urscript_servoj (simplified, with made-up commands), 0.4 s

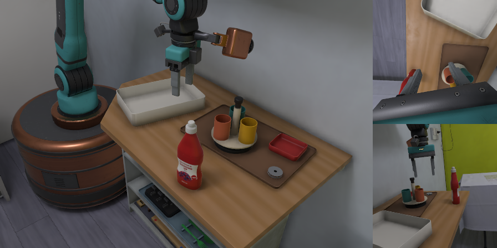R joints -4 12 94 0 74 -19, 767 44 878, 0 -1 -100, -38 92 0, 67. Camera 1363 -460 1287, -62 54 -57, 65 76 2
servoj([-0.0636, 0.2051, 1.6453, -0.0060, 1.2919, -0.3249])
rq_move(100)

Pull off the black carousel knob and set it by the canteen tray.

servoj([-0.1711, 0.3389, 1.4303, 0.0018, 1.3670, -0.3501])
rq_move(120)
